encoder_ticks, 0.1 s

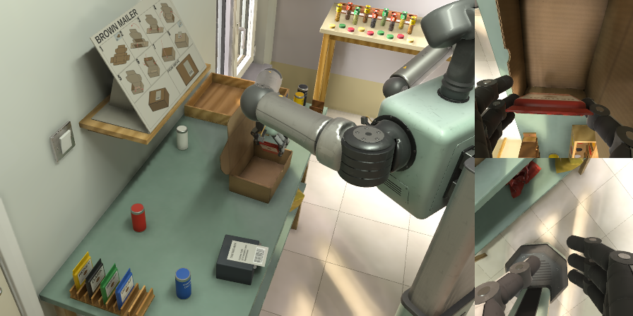R joints 97 45 -125 139 -65 -34 -91, 371 -202 974, 26 1 -97, 0 -100 -1, 31, tips 0 -25 145, 23 24 147, 0 24 147, -23 23 147. L joints 84 9 -106 61 -60 3 -6, 646 10 946, 11 -18 -98, 86 51 0, 70, tips 0 40 147, 23 -54 147, 0 -48 148, -23 -55 147. Torso joints 865. Base. Camera -415 946 2023, 62 -47 -63, -57 -82 4
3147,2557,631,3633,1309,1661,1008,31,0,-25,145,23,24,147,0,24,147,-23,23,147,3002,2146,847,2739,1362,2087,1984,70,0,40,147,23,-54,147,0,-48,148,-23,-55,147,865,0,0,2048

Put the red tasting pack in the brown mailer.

3147,2557,631,3632,1309,1662,1007,31,0,-25,144,23,23,147,0,24,147,-23,24,147,2982,2134,836,2704,1381,2091,1965,56,0,35,146,23,-55,147,0,-42,148,-23,-55,147,865,0,0,2048
